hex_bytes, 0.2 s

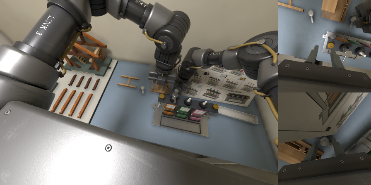R 256 640 415, 0 100 0, 58 0 -82, 44. L 97 464 319, 0 100 0, 98 0 -22, 38. Base. Camera 675, 0 85 53, 100 0 0

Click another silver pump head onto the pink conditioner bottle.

8007FF88F800800800993800800800800800800A6E800800800
